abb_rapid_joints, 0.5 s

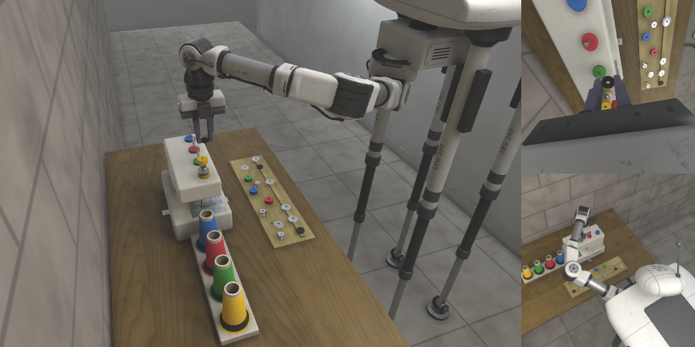R joints -43 107 85 86 73 96 46, 792 -19 258, 1 0 -100, -100 1 -1, 21. Torso joints 580. Base. Camera 949 869 775, -27 -77 -58, -94 33 0
MoveAbsJ [-43.2,107.5,84.6,86.2,72.9,95.9,45.6], vmax, fine, tool0;
g_MoveTo 21.5;
Set_torso [579.8];
Set_base [0.0,0.0,0.0];

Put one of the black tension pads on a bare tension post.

MoveAbsJ [-40.4,106.6,86.2,81.2,74.3,95.7,48.1], vmax, fine, tool0;
g_MoveTo 0.3;
Set_base [0.2,0.2,0.0];
